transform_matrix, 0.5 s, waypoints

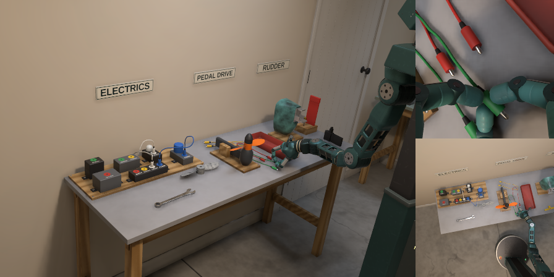R 599 74 811, 47 27 -84, -72 -43 -55, 10, tips 0 -11 136, 13 8 137, -12 7 137. Base. Camera -918 1329 1773, 80 -44 -41, -45 -89 9
matrix: 0.506 -0.720 0.474 0.599 -0.862 -0.425 0.275 0.074 0.003 -0.548 -0.837 0.811; gripper: 0.010; thumb: 0.000 -0.011 0.136; index: 0.013 0.008 0.137; middle: -0.012 0.007 0.137
base: 0.000 0.000 0.000

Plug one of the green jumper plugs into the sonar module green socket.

matrix: 0.507 -0.720 0.474 0.599 -0.862 -0.425 0.276 0.074 0.003 -0.549 -0.836 0.840; gripper: 0.000; thumb: 0.000 -0.006 0.132; index: 0.001 0.002 0.129; middle: -0.001 0.002 0.129
